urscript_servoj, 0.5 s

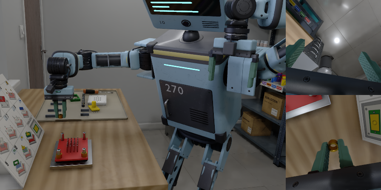R joints 102 60 -77 99 -94 95 -8, 498 -357 102, -2 0 -100, 73 -69 -1, 19. L joints 10 128 43 122 -45 89 -129, 331 277 338, 0 0 -100, 0 100 0, 110. Torso joints 442. Base. Camera 1110 562 491, -76 -60 -26, -63 77 5
servoj([1.7808, 1.0443, -1.3477, 1.7287, -1.6391, 1.6591, -0.1423]) # right
rq_move(211) # right
servoj([0.1798, 2.2343, 0.7460, 2.1371, -0.7886, 1.5591, -2.2541]) # left
rq_move(0) # left
set_torso([0.442])
set_base([0.000, 0.000, 0.0000])

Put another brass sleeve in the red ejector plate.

servoj([1.8102, 0.7818, -1.3484, 1.5483, -1.6715, 1.6871, -0.0654]) # right
rq_move(230) # right
servoj([0.1809, 2.2346, 0.7468, 2.1379, -0.7872, 1.5587, -2.2529]) # left
set_base([0.000, 0.000, -0.0001])
